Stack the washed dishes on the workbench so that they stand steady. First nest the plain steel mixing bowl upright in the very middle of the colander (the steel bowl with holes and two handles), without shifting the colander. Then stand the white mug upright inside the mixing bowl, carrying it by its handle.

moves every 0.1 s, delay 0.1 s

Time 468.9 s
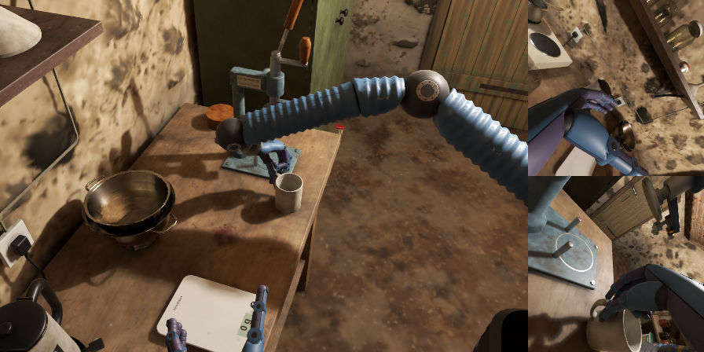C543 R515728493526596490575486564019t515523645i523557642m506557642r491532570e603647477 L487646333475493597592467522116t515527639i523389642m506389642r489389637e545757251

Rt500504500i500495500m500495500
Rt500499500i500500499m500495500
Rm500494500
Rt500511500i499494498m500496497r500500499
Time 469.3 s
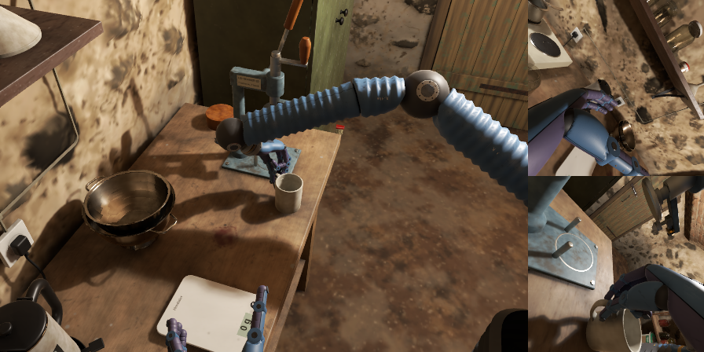C543 R515728493526596490575486564015t515523645i524555642m506551643r491532570e603647477 L487646333475493597592467522116t515527639i523389642m506389642r489389637e545757251

Rt502528498i498486496m500491494r500500496
Rt502532497i497485495m499490493
Rt502531496i497484493m499487493r500500496
Ri496482492m499486492r500501496
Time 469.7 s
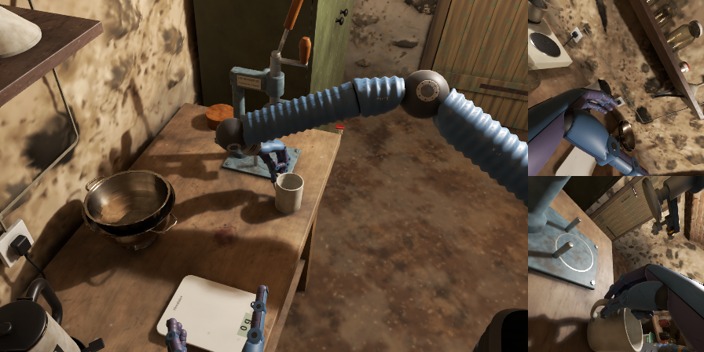C543 R515728493526596490575486564009t515529645i524555643m506551642r491532567e603647477 L487646333475493597592467522116t515527639i523389642m506389642r489389637e545757251

Rt503529496i496481492m499485492
Rt504529496i496480491m499484491r500501497
Rr500501497
Rt505530495i496479490r500501497
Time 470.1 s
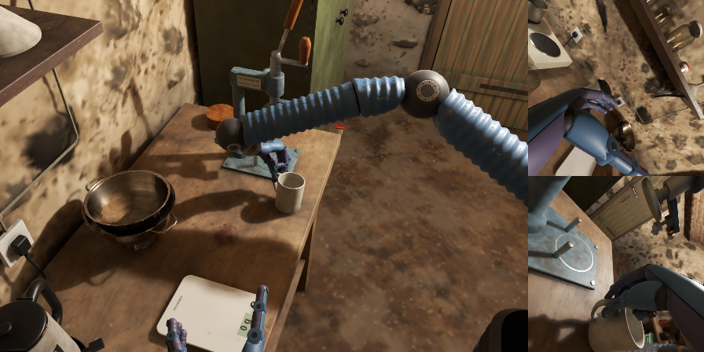C543 R515728493526596490575486564006t513531645i524555643m506550642r491533562e603647477 L487646333475493597592467522116t515527639i523389642m506389642r489389637e545757251

Ri495480491r500501497
hold
R501494501500499500500t505530495r500502498
R501488500500497500500
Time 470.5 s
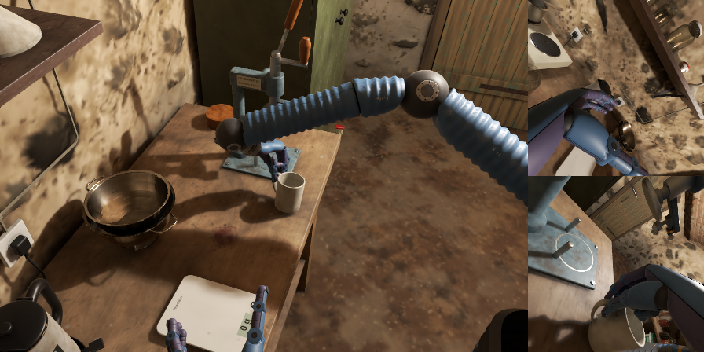C543 R515728493526596490575486564006t514531645i523555643m507550643r491534559e603647477 L487646333475493597592467522116t515527639i523389642m506389642r489389637e545757251

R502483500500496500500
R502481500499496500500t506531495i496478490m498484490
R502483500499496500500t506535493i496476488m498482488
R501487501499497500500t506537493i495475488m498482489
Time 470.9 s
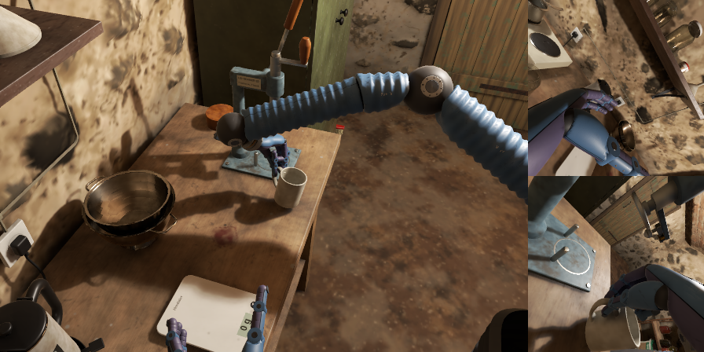C543 R515722493526596492572486568005t514532645i524555643m507549643r491536558e604644477 L487646333475493597592467522116t515527639i523389642m506389642r489389637e545757251

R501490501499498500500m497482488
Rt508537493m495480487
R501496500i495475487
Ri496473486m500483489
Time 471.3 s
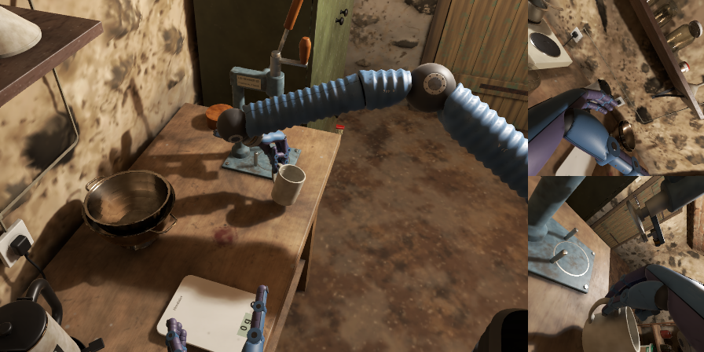C543 R515719493526596492570487570004t515533645i522556644m506548643r491536558e605642477 L487646333475493597592467522116t515527639i523389642m506389642r489389637e545757251

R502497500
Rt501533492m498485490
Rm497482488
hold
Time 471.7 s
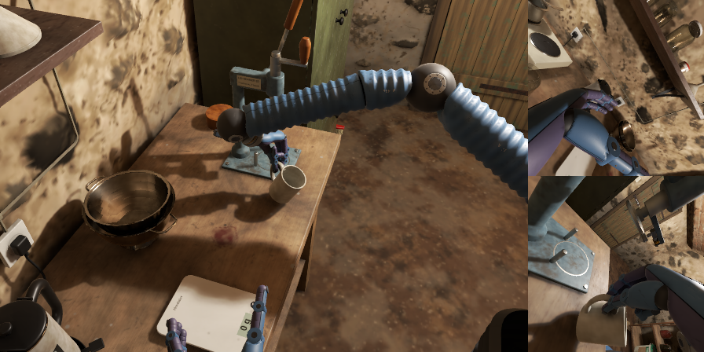C543 R515719493526596492570487570001t515536645i524554643m508550643r491536558e605642477 L487646333475493597592467522116t515527639i523389642m506389642r489389637e545757251

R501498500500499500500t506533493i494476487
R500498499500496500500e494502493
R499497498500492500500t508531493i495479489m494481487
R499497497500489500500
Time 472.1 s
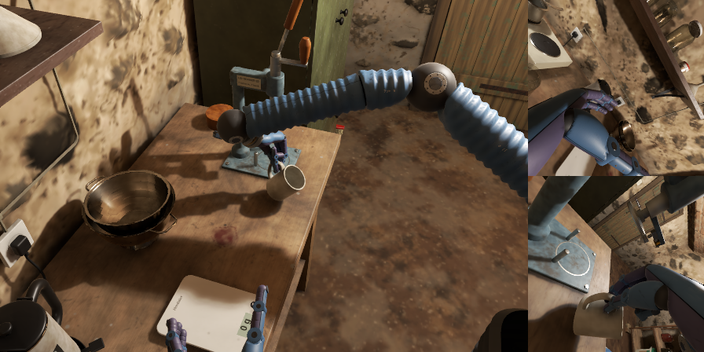C543 R514719492527596493567487573000t514538645i523551641m510549642r491536558e605641476 L487646333475493597592467522116t515527639i523389642m506389642r489389637e545757251

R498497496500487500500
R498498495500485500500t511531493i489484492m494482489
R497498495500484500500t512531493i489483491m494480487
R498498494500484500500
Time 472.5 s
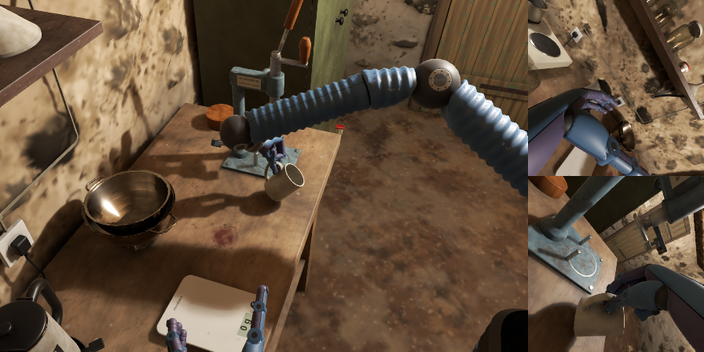C543 R513719491528596499551487585000t514539645i526550641m510549642r491536558e607639475 L487646333475493597592467522116t515527639i523389642m506389642r489389637e545757251

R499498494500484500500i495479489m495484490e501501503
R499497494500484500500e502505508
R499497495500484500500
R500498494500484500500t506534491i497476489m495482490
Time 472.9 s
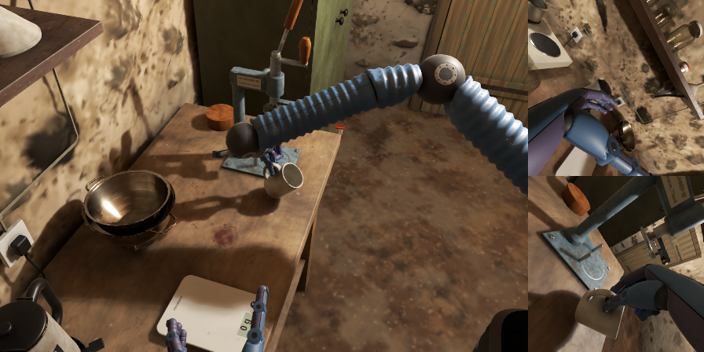C543 R512719489527596505530486595000t517538645i521551641m509547641r491536558e610637477 L487646333475493597592467522116t515527639i523389642m506389642r489389637e545757251

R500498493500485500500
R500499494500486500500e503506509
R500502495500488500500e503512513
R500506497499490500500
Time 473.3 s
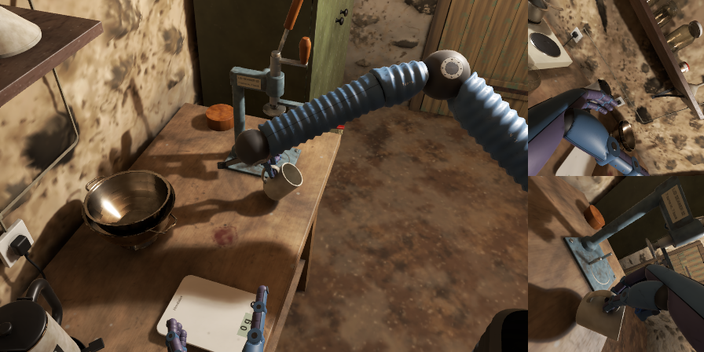C543 R511719486526596511508486599000t516538645i521550642m509547642r491536558e613636480 L487646332475493597592467522116t515527639i523389642m506389642r489389637e545757251

R499508497500493499500
R497507497501496497500t505534491
R494509498502499496500
R493510499502501495500
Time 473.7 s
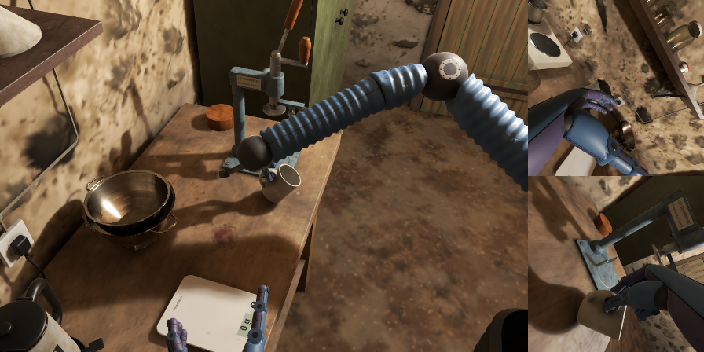C543 R509721484527595514499485599000t516539645i520550642m508546641r491536558e613638482 L487646332475493597592467522116t515527639i523389642m506389642r489389637e545757251

R494510500502501495500
R495510500502500495500
R496511501502500495500
R496511500502501495500t503533491
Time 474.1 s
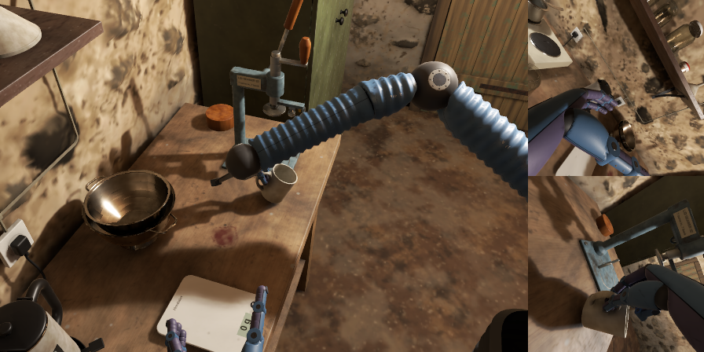C543 R506724484533593517498483598000t516539645i520550642m508546641r491536558e607641477 L487646333475493597592467522116t515527639i523389642m506389642r489389637e545757251

R496508499502501496500
R496507499502501496500
R496508499502500496500
R496507500502500496500
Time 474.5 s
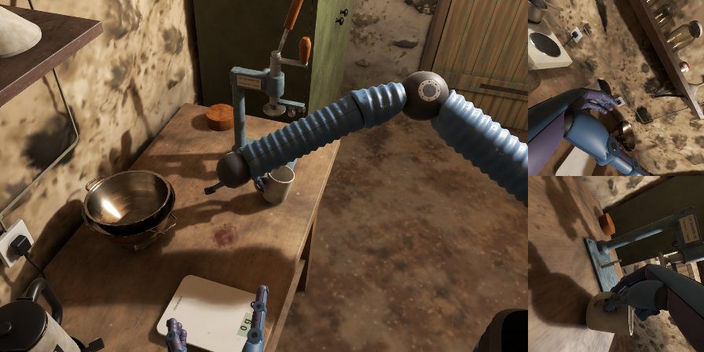C543 R504727484539590519498480598000t516539644i520551642m508546641r491536558e601645473 L487646333475493597592467522116t515527639i523389642m506389642r489389637e545757251

R497507500502501497500t502533492
hold
hold
hold
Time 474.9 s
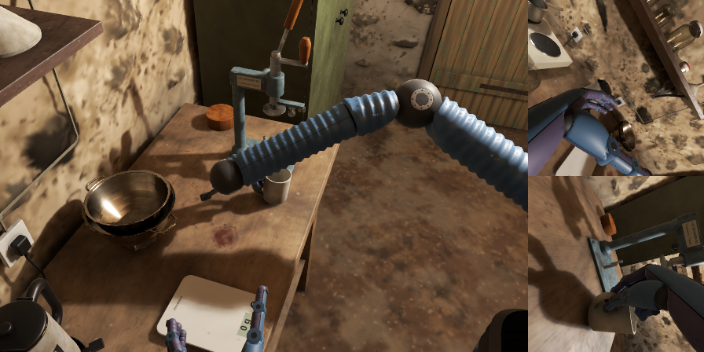C543 R502730483544587521497478597000t515539644i520551642m508546641r491536558e597648470 L487646333475493597592467522116t515527639i523389642m506389642r489389637e545757251

hold
R501498500500500500500
Rt501533492
hold
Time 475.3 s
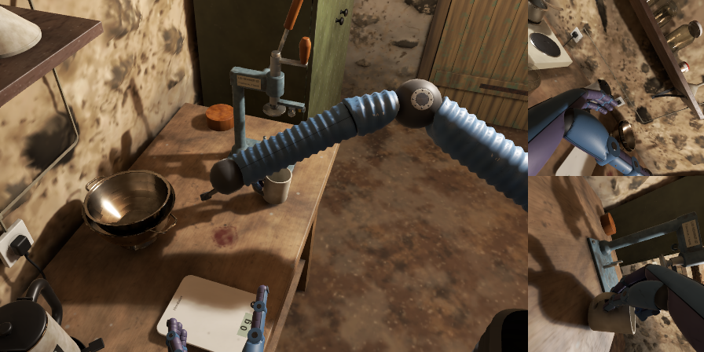C543 R502730483544587521497478598000t515539644i520551642m508546641r491536558e597648470 L487646333475493597592467522116t515527639i523389642m506389642r489389637e545757251

hold
R502498500500500500500
hold
R501498501t500532491
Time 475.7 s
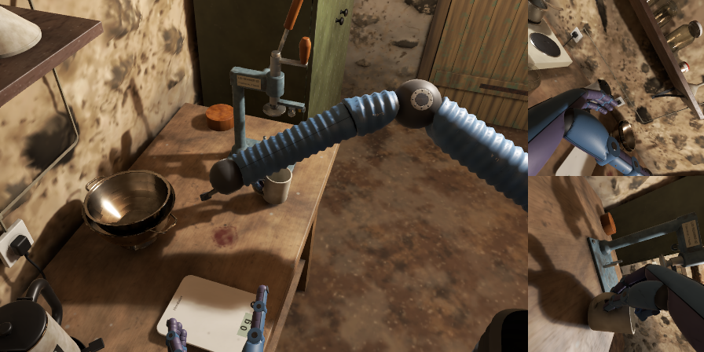C543 R502730483545587521497478598000t515539645i520550642m508546642r491536558e597649470 L487646333475493597592467522116t515527639i523389642m506389642r489389637e545757251

Rt500531491m496484490
R501499501t500527493i498478489m496486492
Rt501511498i501491497m497495497
Rt502499500i501500500m500502501
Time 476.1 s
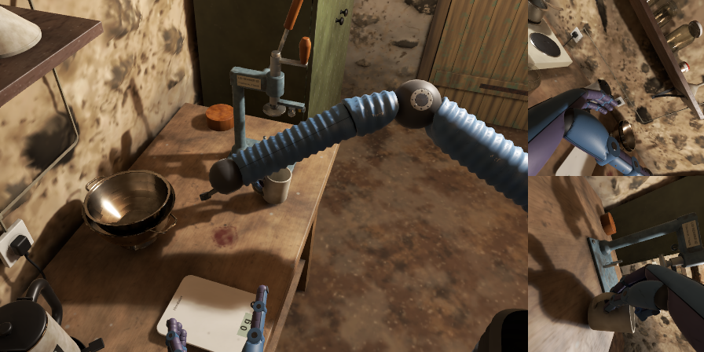C543 R502730483545587521497478598000t512538644i521552643m504545641r491536558e597649469 L487646333475493597592467522116t515527639i523389642m506389642r489389637e545757251

Ri500498499m503504502
Rt501499500i499498498m500503501
Rt500499501i499498499m500502500
Rt500499501i499499498m501502499
